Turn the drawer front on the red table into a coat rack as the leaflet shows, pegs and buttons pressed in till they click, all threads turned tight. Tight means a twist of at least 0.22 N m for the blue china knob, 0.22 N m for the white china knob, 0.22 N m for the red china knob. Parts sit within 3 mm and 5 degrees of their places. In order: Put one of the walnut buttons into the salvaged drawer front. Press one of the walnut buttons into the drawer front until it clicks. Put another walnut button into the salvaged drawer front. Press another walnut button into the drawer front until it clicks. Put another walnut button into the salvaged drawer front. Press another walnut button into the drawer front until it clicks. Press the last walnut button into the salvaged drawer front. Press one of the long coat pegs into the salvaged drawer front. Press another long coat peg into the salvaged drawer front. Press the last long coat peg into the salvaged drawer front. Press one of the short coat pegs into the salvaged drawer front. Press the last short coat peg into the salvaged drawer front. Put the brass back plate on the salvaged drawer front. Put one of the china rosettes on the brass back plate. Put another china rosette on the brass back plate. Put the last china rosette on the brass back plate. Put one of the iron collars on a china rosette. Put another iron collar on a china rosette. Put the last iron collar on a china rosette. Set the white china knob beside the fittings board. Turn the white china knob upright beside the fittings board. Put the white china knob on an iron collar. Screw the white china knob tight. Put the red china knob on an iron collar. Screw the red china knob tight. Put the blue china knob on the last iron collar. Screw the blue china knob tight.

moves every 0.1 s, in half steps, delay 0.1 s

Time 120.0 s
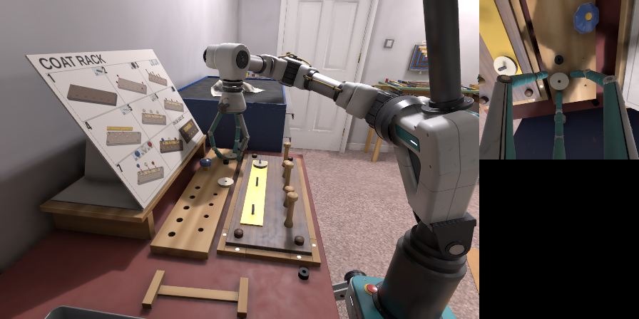C525 R492581438500600500432500573054t500467699i529517699m471517699e545522508

Rt500505500i496497500
Rt500505500i496498500m504498500
Ri496498500m504498500
Rt500505500i496498500
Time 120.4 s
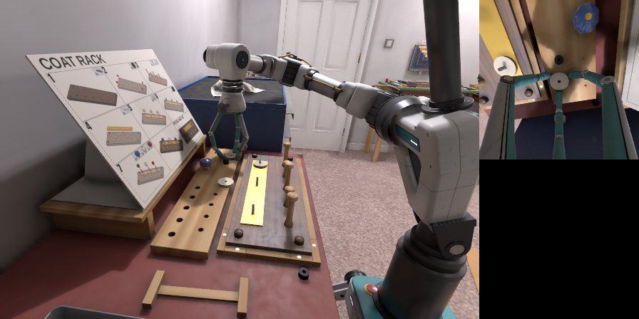C525 R492581438500600500432500573044t500474699i524514699m473516699e545522508

Rt500505500i497498500m504497500
Ri497497500
Rt500505500i496497500m504498500
Rt500499500i501500500m504498500
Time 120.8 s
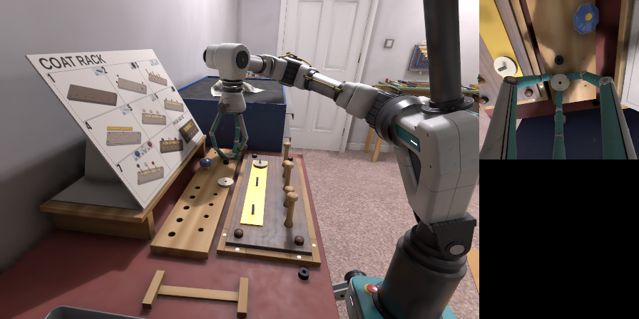C525 R492581438500600500432500573038t500477699i522513699m475514699e545522508

Rt500503499i496497499m504498499
R502502499t500506498i493495498m507496498
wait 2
R503492498t500505499e503494501
R505482492
R514468468
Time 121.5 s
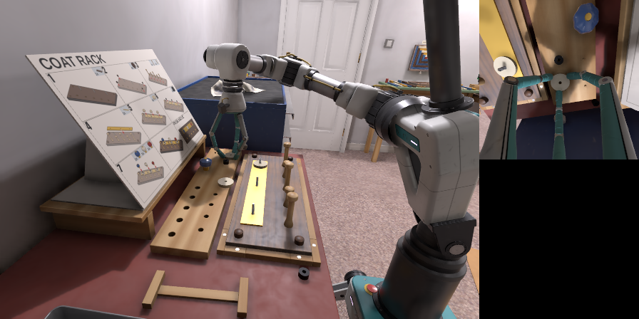C525 R492581438500600500432500573036t500478699i521513699m477514699e546521508

R526462438
R540464404
R550470381
R554474369e453472430
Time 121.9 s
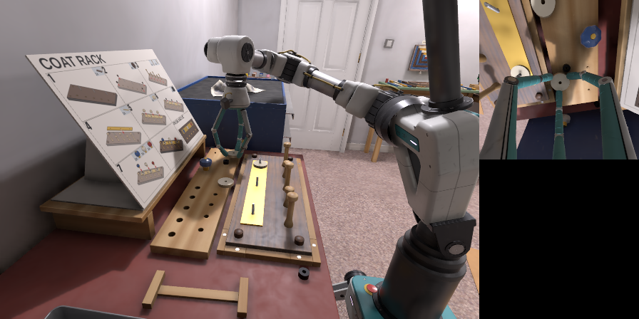C525 R496576429500600500432500573036t500478699i521513699m477514699e542517504

R556476368e456464424
R555474371e458466418
R552476377e460474419
R540484404e470484434
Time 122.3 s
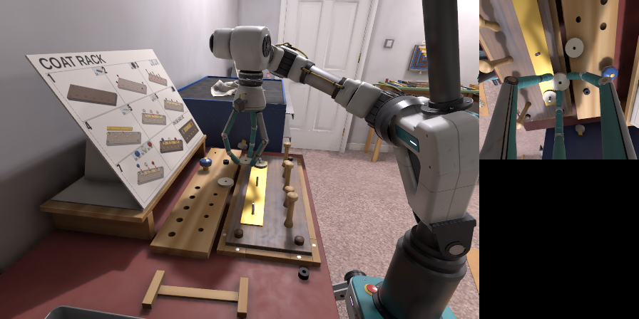C525 R507571404499600501432499573036t500478699i521513699m477514699e532509485

R529492431
R516502465
R508508486
hold
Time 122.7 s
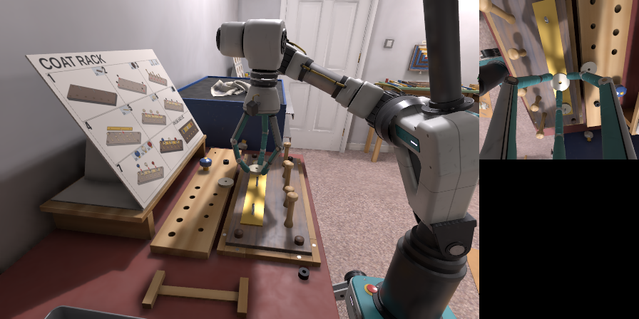C525 R511570393500600500432499573036t500478699i521513699m477514699e530508479

R502502499
hold
hold
R504502495
R505506492
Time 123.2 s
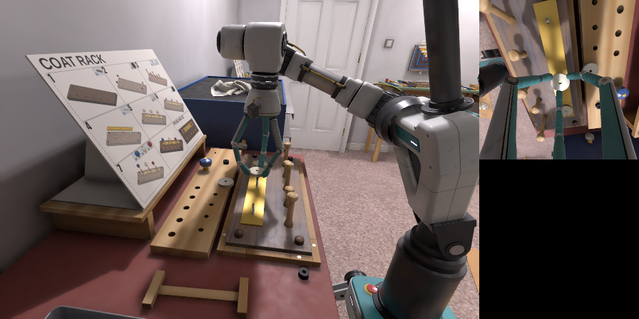C525 R511571393500600500432500573036t500478699i521513699m477514699e530508479

R505510492
R503512493
R502512496
R502510499
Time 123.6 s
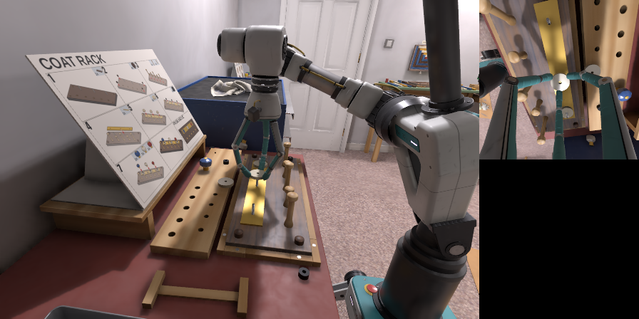C525 R512573392500600500432500573036t500478699i521513699m477514699e529509478

Ri492496498m506497499
hold
hold
R502508496
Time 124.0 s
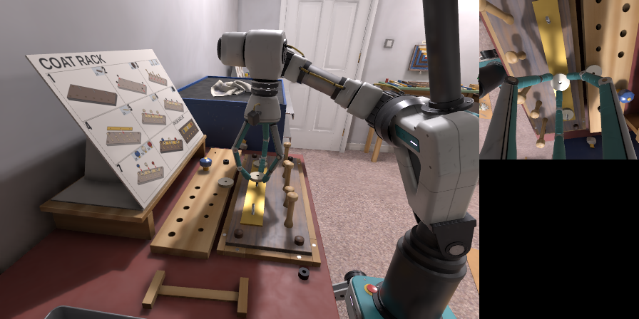C525 R512574392500600500432500573036t500479699i521513699m477514699e529510479

R502516496
R501524497
R502524499
R502518499
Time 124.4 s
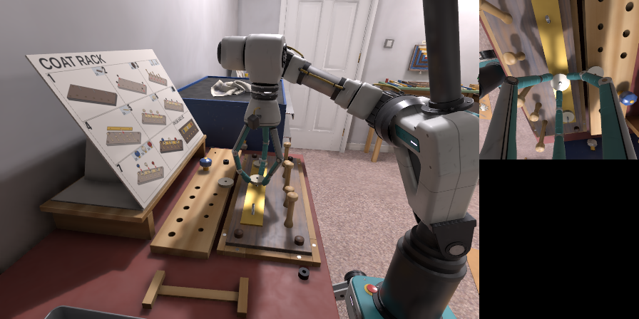C525 R512578392500600500432500573036t500479699i521513699m477514699e528512479

R502512499t500503499i494496498m505498499
Rt500501500i498499500m502499500
Rt500499500i501500500m499500500
Rt500499500i501501500m499501500
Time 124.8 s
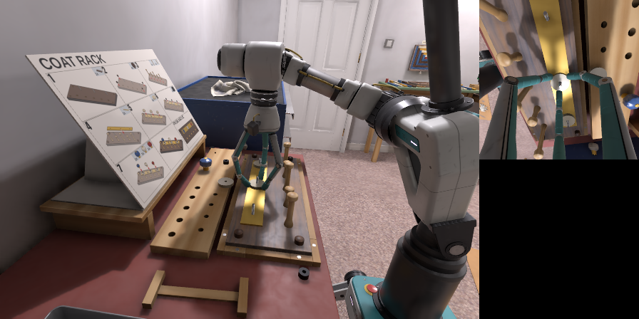C525 R512580392500600500432500573037t500478699i521513699m476514699e528513479

Rt500498500i502501500m498501500
Rt500498500i502502500m497502500
Rt500493500i506503500m494504500
Rt500491500i508504500m492505500
Rm492505500
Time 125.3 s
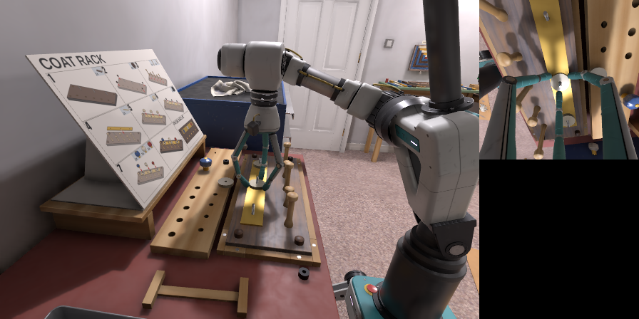C525 R512580392500600500432500573044t500474699i524515699m473516699e528513479

Rt500496500i502501500m494503500
hold
Ri499499500m498501501
hold
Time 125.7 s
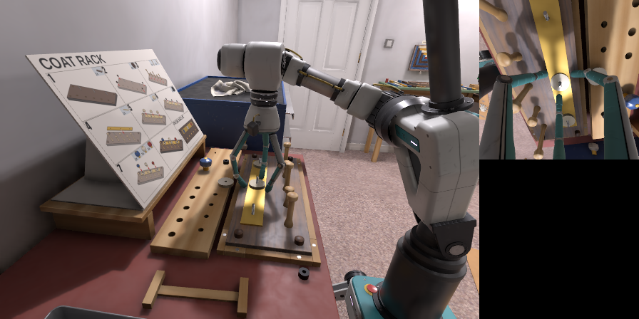C525 R512580392500600500432500573058t500466699i529517699m466520700e528513479

Rm499500501
Rm500500501
hold
R501496497m501499500
R501478497m501499500
R497460499
R473450505m503499500
R441458510500502500500m504498500e501490495
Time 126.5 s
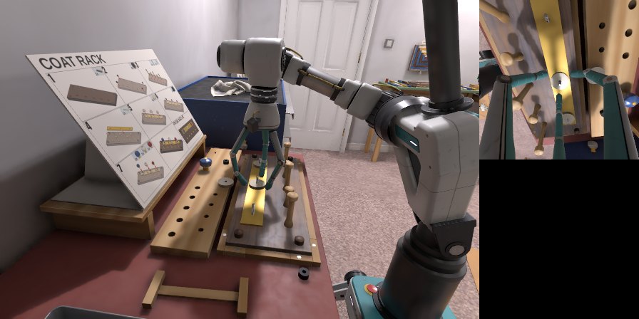C525 R511576392500600500432500573057t500466699i529517699m467519700e529511479

R412478516500518500500e499496494
R401496518500538500500
R419506516501550502500
R445510510501552502500
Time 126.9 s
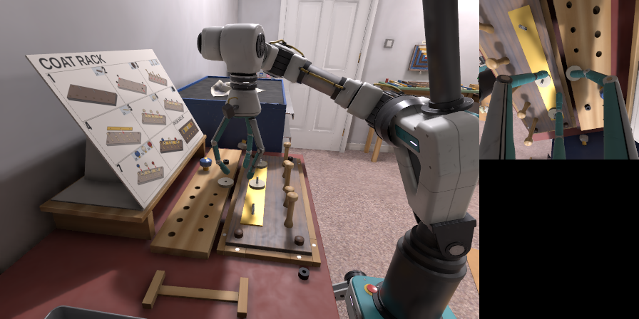C525 R496572395501600500442500582055t500466699i529517699m471517700e528510477

R473510505501536502500
R490510499
hold
hold
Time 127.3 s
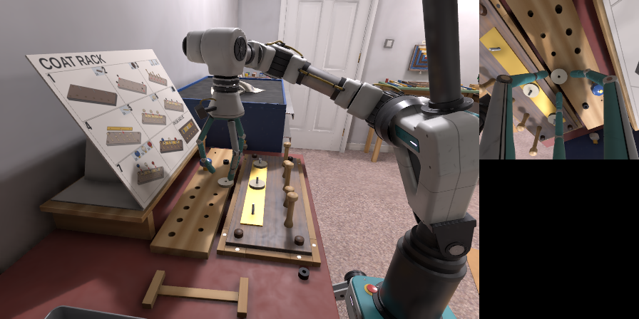C525 R491574396500600500460500592055t500466699i529517699m471517700e527511476

hold
hold
R503506498498502501500
R503516498
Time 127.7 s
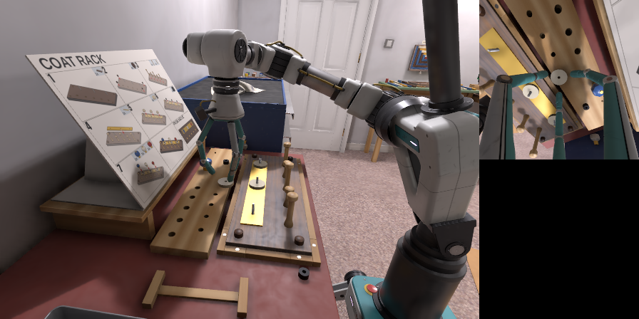C525 R491575396500600500460500592055t500466699i529517699m471517700e527511476

R504522500
R502522499
R502520499
R502518499
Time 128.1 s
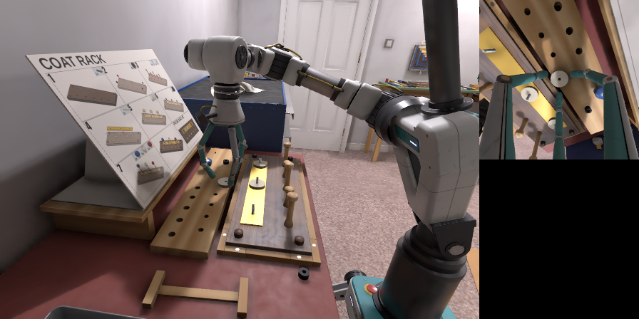C525 R491579396500600499461500592055t500466699i529517699m471517700e527513477

R502514499
R501510497
R502506496
hold
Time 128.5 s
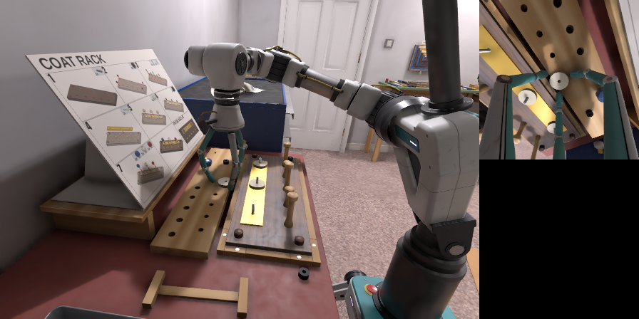C525 R491581396500600499461500592055t500466699i529517699m471517700e527514478

hold
Rt500502500i498498500m503498499
Rt500505500i497497500m505497499
Rm504497500
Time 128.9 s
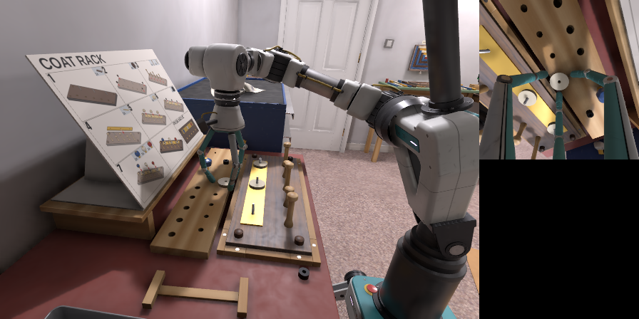C525 R491581396499600499461500592052t500469699i529517699m473516699e527514478

Rt500505500m499500500
Rt500505500i497498500
Rt500505500i497498501
Rt500506500
Ri496498500
Rt500507499i496497500m500501500
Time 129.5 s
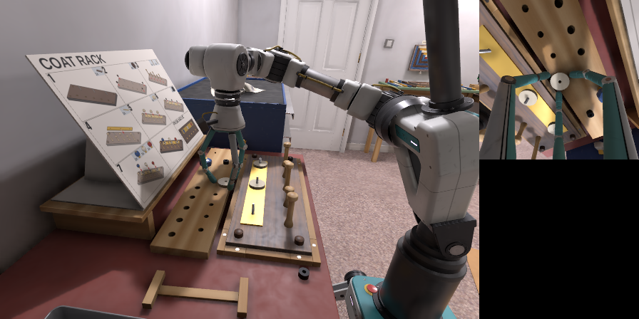C525 R491581395499600499460500592049t500472700i527516700m472516699e527514478

R500502500t500508499
Ri496497500
hold
Rt500508499i496497500
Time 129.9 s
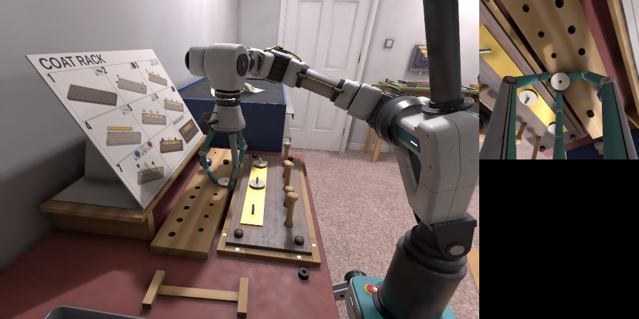C525 R491581395499600499460500592045t500474701i524514699m472516699e527514478

Ri496497500
Rt500508499
Rt500508499i496498500
hold
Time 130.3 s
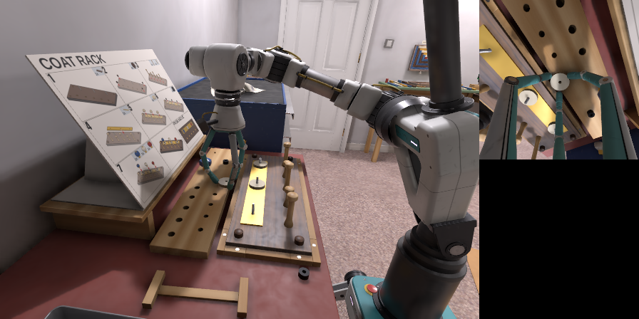C525 R491581395500600499460501592042t500476701i522513699m472516699e527514478

Rt500504498i500499500
Rt500507497i495497499m506497499
Rt500509497i494496498m507496499
hold
